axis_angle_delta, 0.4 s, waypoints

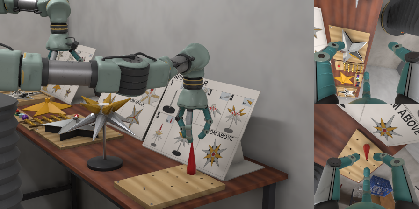R 642 -364 124, 0 0 -100, -1 -100 0, 40, tips 0 -28 147, 24 14 147, -24 15 147. L 517 147 257, 0 0 -100, -86 -51 0, 114, tips 0 65 146, 57 -32 146, -56 -33 147. Base. Camera -465 -1342 595, 68 69 -25, 72 -70 0

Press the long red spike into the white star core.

right position: 0.0 0.1 -8.7; rotation: 0.62 -0.44 0.65 0.1; gripper: 3.9; thumb: 0.0 0.0 0.0; index: 0.0 0.0 0.0; middle: 0.0 0.0 0.0
left position: 0.0 0.0 0.0; gripper: 11.3; thumb: 0.0 -0.1 0.1; index: 0.0 0.0 0.0; middle: -0.1 -0.1 -0.1
base: 0.0 0.0 0.0
